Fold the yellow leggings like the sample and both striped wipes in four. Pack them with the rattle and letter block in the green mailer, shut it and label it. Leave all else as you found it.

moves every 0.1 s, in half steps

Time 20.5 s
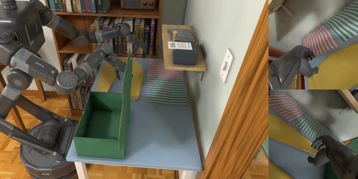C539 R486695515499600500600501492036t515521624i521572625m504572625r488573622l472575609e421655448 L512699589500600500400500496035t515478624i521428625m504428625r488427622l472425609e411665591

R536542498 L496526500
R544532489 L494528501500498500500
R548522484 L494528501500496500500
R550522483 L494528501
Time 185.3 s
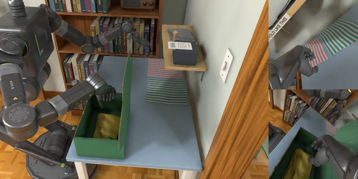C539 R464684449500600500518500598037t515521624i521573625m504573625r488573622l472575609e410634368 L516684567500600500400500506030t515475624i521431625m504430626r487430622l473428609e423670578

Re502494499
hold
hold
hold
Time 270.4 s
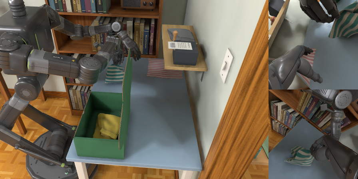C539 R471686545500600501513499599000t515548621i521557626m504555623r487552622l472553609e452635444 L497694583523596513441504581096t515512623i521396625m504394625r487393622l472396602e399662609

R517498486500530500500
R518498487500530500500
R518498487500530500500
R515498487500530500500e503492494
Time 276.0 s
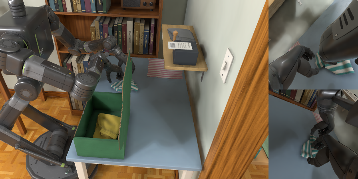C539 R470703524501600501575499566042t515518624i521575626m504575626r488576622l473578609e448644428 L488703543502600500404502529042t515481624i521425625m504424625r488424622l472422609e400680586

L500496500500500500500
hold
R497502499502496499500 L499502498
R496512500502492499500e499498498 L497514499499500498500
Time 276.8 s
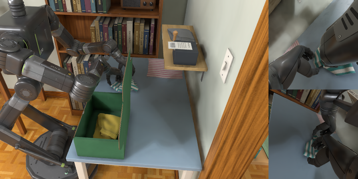C539 R469709524502600502568497573042t515518624i521575626m504575626r488576622l473578609e447645427 L488709543504600499404504528042t515481624i521425625m504424625r488424622l472422609e397681586

R493524500502488499500 L498524497498498497500
R495526499502486499500 L499524498
R495520499502490499500 L499520498
R496510498 L499510498
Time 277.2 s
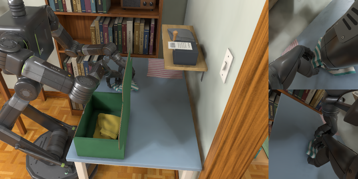C539 R469713524502600503562496578042t515518624i521575626m504575626r488576622l473578609e446647427 L489713543505600498404505527042t515481624i521425625m504424625r488424622l472422609e395683585

hold
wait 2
R499500498 L499500498
R499504498 L499504498
R499508498 L499508498i501500500
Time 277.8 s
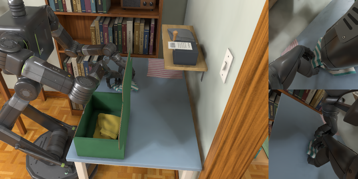C539 R468714524502600503562496578042t515518624i521575626m504575626r488576622l473578609e446648427 L489714543505600498404505527042t515481624i521425625m504424625r488424622l472422609e394683585

R499508498 L499508498
R499508498 L499508498
R499506498 L497506499
R497504499 L497504499
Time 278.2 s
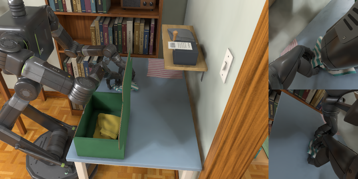C539 R469716524503600503562496578042t515518624i521575626m504575626r488576622l473578609e445649427 L489716543505600498404506527042t515481624i521425625m504424625r488424622l472422609e394683584

hold
hold
hold
R500502500t501504500i500498500m500499500r500495500l500494500 L499504498t500498500i499501500m500501500r500504500l500505500
Rt501508499i500496499m500497499r500493500l500493500 L501504497t500494499i499503500m500502500r500505500l500506500
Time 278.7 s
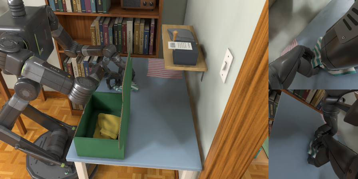C539 R468716524502600503562496578041t515518624i521574625m504575626r488573622l473575609e445649427 L489716543506600498404506527041t515481624i521425625m504425625r488427622l472425609e394683584

R501502502t501513498i500494499m500496499 Lt501489498i500505499m500503499
Rt501509498l500497500 L502502499t501491499r500503500
R501500502t501509499i500495500m500497500r500498500l500498500 L502502499t501491498i500506499m500503499r500503500l500502500
Rt500507499i500495500m500497500r500497500l500497500 Lt500493499i500506500m500503500l500502500
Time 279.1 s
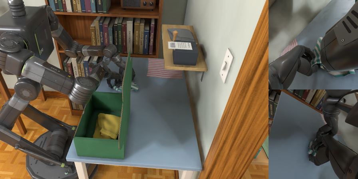C539 R469716525502600503562496578023t516531622i521568625m504570625r488568622l473570609e445649428 L489716542506600498404506527025t516469622i521429624m504428624r488431622l472429609e394683584

R500500500t500506499i500495499m500497500l500497500 L501502497t500494499i500506500m500503500r500502500l500503500
R500500500t500505499i500495499m500496500r500496500l500496500 Lm500503500r500502500l500503500
R501500502 Lt500496499i500505499m500504500r500503500l500504500
Rt500503500i500497500m500497500r500497500l500497500 L500502500i500505499r500503500
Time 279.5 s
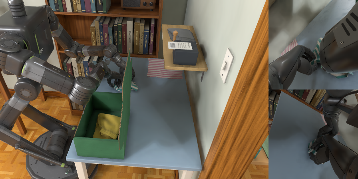C539 R469716525503600503562496578013t516537622i521563624m504566624r488564622l473566609e445649428 L490716542506600498404506527016t516464622i521434624m504433624r488434622l472433609e395683584

R501498502t500503500i500497500m500497500r500497500l500497500 L502502499t500497500r500503500l500502500
Lt500497500i500504500m500502500l500502500
R501498502t500503500i500497500m500497500r500497500l500497500 L502502499m500502500r500502500
Ri500497500 Lt500497500i500504500m500503500r500502500l500502500
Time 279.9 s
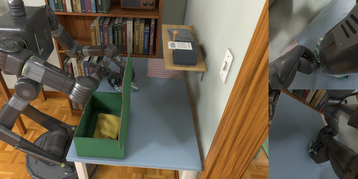C539 R469716526502600503562496578007t516540622i521560624m504563624r488561622l472562609e446649428 L490716542506600498404506527011t516462622i521437624m504435624r488437622l472435609e395683584

Rt500503500m500497500r500497500l500498500 L501502497t500497499i500504499m500503500r500503500l500503500
R500500500i500497499r500497500l500498500 Lt500497499i499504499r500503500
R503500501m500497500l500497500 L501502497m500502500r500503500l501503500
Rt500502500i500497500r500498500l500497500 L502502499t500498500i500503500
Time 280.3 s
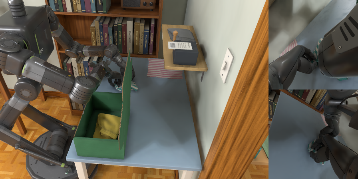C539 R470716526502600503562496578003t516541622i521558624m504560624r488557622l472559609e446649429 L491716542506600498404506527006t516459621i520440624m504438624r488440622l472438609e396683583

R501498502t500503499i500497500m500498500
Rt500504499i500496500m500498500r500498500 Lt500497500i500503500m500502500l500501500
R501500502t500505498i500496499m500497499r500498500l500498500 L502502499r500501500
Lt500496499i500503500m500502500r500502500l500502500
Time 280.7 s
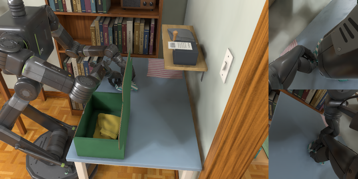C539 R470716527503600503562496578001t516541622i521557624m504558624r488555622l472557609e446649429 L491716542506600498404506527004t516459622i521441624m504439625r488441622l473440609e396683583

R503500501t500506498i500496498m500497499r500498500 L501504497i500504499m500503499r500502500
Ri500496499 L501504497t501495498r500502500l500502500
L502504499
R501500502 L502504499
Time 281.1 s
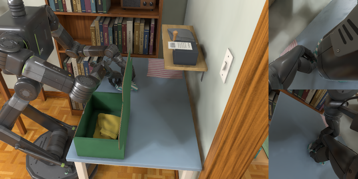C539 R470716527502600503562496578001t516541622i521557625m504557624r488554622l472556609e446649430 L492716542506600498404506527003t516460622i521442624m504440624r488444622l473442609e397683583

Rl500499500 L503502498
R501500502i500495499
Rt500507498
hold
Rr500499500l500499500
Ri499495498m500497499
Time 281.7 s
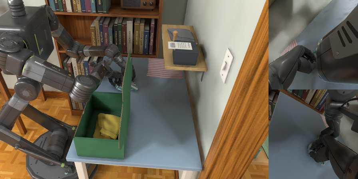C539 R471716527503600503562496578001t516541623i521556625m504557624r488553622l472555609e446649430 L492716542505600498404506527003t516459622i521442624m504440624r488444622l473442609e397683583

Rt500508497
hold
hold
R498490497500496500500 L501494497500502500500
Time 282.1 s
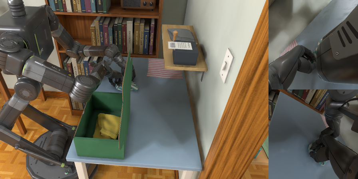C539 R471716527502600503562496578000t516541623i521556625m504557624r488553622l472554609e446649430 L492716542505600498404506527003t516459622i521442624m504440624r488444622l473442609e397683583

R497480495500494500500e510480494 L501484497501506502500
R497474495500492500500 L502476499501508502500
R495472496500494500500 L502472499501510502500t500495499
R494472497500494500500 L499472498501508502500
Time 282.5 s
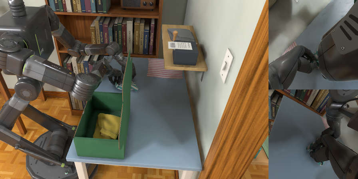C539 R470711527502600503558496581000t516541623i521556625m504556624r488553622l472554609e448645429 L493712542504600499406504533002t516458622i521442624m504441624r488444622l473442609e399682584

R493472495498492501500 L499472498500510500500
R490470494498490501500 L498470497501514502500i500504499m500502500r500501500l500501500
R486468492498486501500 L500468496501518502500
R482468492498484501500 L500466493501518502500
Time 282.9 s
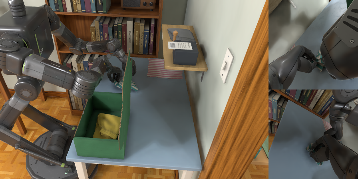C539 R468706526501600502552497585000t516541623i521556625m504556624r488553622l472554609e449641427 L493706541503600499409503542002t516458622i521442624m504442624r488445622l473443609e402679587

R483468491498484501500 L500468493501520502500t500495499i499505499r500501500
R482468492498484501500m500498500 L500468491501520502500t500495498m500502499
R483468491498484501500 L498468492501520502500t500494498l500501500
R482468492498482501500e508464491 L499466494501520502500m500503500r500501500
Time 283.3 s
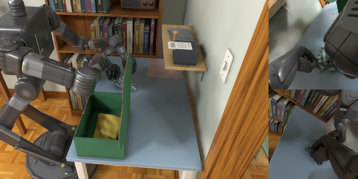C539 R465700524501600501542499591000t516541623i521556625m504556625r488553622l472554609e451635425 L493700540502600499416502553001t516458622i520442625m504442624r488445622l472443609e407676589

R482468492498484501500e508462493 L500466493501520502500i500505498
R482466492498484501500i500494498r500499500 L500468493501520502500i500506498l500501500
R482468492499484503500 L500468491501522502500t500493498r500501500
R483472494499484503500 L499472489501524502500
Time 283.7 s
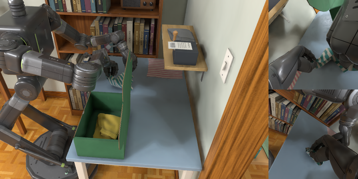C539 R462695523500600500533500594000t516541623i521556625m504556625r488552622l472554609e452628423 L493695539500600500423501564001t516458622i521442625m504443625r488446622l472444609e411672590

R482476497500484500500 L499474487500524500500
R480478498500484500500 L498478488500526500500i500507498l500501500
R480478498500484500500 L498476488500526500500t500493497r500501500
R480476498500484500500 L498476488500526500500m501503499
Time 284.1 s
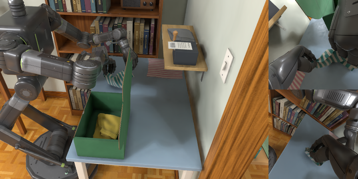C539 R458690523500600500521500598000t516541623i521556625m504556625r488552622l472554609e453624423 L493690537500600500437500578001t516458623i521442625m504443625r488447622l472445609e415669590

R479478496500484500500 L498478485500526500500t500492497
R481478495500484500500 L498478485500526500500
R482478497500484500500 L497478483500526500500
R480476498500482500500 L498476485500526500500
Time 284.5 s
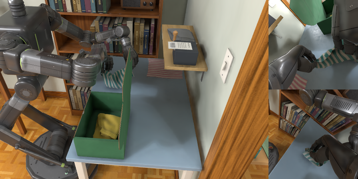C539 R455686522500600500510500599000t516541623i521556625m504556625r488552622l472554609e453621422 L493686534500600500452500588000t517458623i521442625m504443625r488448622l472445609e420666589

R480478498500484500500 L497478486500524500500
R487486498500490500500 L498484492502516499500
hold
L499498498500502500500
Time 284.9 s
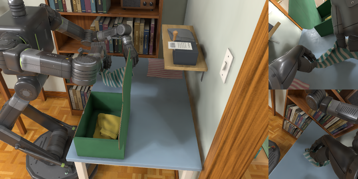C539 R453684522500600500504500600000t516541623i521556625m504556625r488552622l472554609e453620422 L493684533501600500460500592000t517458623i521442625m504444625r488448622l472445609e423664588

hold
hold
hold
hold
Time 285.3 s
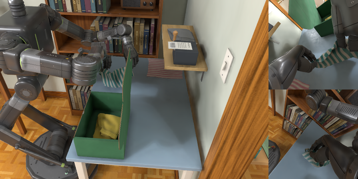C539 R453684522500600500504500600000t516541623i521556625m504556625r488552622l472554609e453620422 L493684533500600500461500592000t517458623i521442625m504444625r488448622l472445609e423664588

hold
hold
hold
hold
